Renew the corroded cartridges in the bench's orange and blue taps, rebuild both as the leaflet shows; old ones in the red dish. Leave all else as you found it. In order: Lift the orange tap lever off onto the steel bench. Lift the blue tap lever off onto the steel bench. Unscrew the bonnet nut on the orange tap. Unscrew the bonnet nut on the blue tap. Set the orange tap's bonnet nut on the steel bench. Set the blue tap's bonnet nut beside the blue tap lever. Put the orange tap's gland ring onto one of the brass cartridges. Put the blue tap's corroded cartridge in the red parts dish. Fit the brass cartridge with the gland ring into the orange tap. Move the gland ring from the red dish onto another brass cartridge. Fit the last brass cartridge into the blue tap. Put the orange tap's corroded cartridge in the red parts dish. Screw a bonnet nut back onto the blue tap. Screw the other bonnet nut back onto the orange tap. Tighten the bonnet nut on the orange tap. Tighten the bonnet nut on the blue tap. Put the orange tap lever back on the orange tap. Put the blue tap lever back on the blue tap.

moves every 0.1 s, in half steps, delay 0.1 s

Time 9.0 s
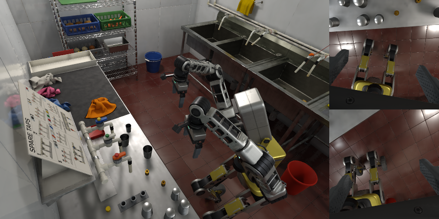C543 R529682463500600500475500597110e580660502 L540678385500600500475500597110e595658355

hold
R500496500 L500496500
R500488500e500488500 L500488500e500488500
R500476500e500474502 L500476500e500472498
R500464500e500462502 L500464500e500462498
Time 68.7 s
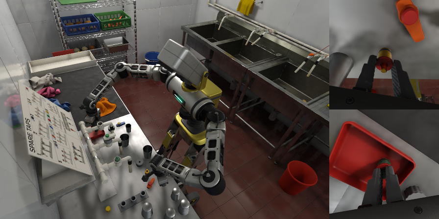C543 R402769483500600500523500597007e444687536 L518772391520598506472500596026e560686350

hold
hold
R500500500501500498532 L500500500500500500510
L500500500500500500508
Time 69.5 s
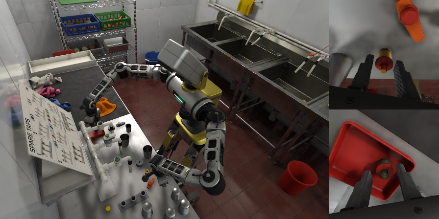C543 R402769483500600500523500597039e444687535 L518771391520598506472500596034e560686350

R500506500 L500490500
R500506500 L502488501
R500506500 L500490500
hold
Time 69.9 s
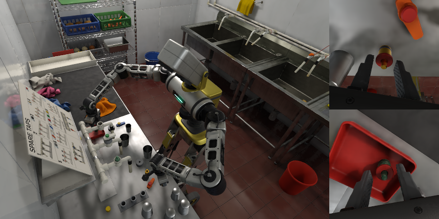C543 R402770483500600500523500597039e444688535 L518769391520598506472500596034e560686350

L500500500
R500500500500500500460 L500500500500500500466
hold
hold
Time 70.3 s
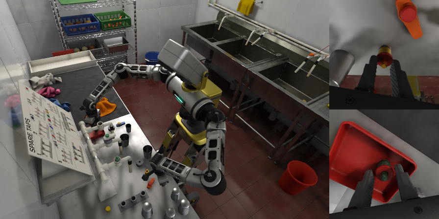C543 R402770483500600500523500597027e444688535 L518769391520598506472500596009e560685350

hold
hold
hold
R500488500 L500496500
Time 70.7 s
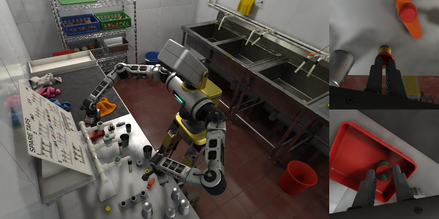C543 R402770483500600500523500597026e444688535 L518769391520598506472500596007e560685350

R500474500e499482504 L500490500
R500458500e501476511 L500482500
R500444500e501474514 L500478500
R500420500e501464517 L502468501e504478498
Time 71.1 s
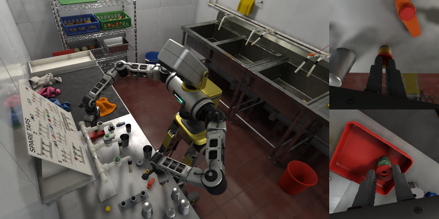C543 R402762483500600500524500597026e444684537 L518766391520598506472500596007e561684349

R503402497 L502456501e503476500
R515404489 L500448500e510476498
R529414475 L500442500
R544418464 L500440500
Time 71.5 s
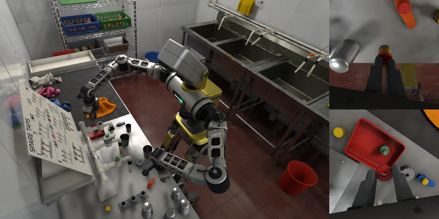C543 R404744481500600500523500597026e444677539 L518756391520598506472500596007e563680349

R554422454 L500440500498498499500
R562428448 L500444497498494499500
R568436444 L501450490500488500500
R573448441 L501456477500484500500
